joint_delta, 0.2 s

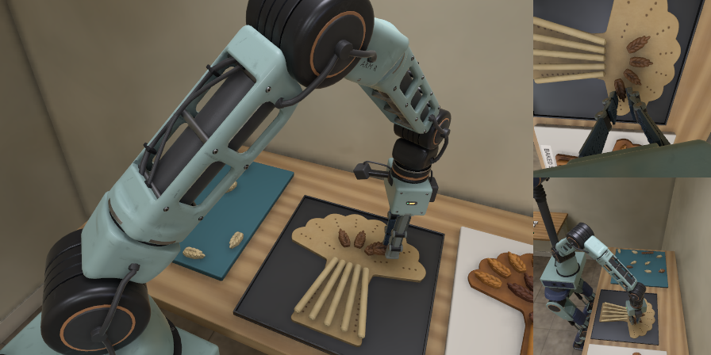R joints 44 39 17 96 -14 47 -132, 481 -274 66, 1 0 -100, 93 36 1, 21. Torso joints 385. Base. Camera -148 -301 674, 72 35 -60, 43 -90 -1

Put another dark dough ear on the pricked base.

R499508497510496482504499
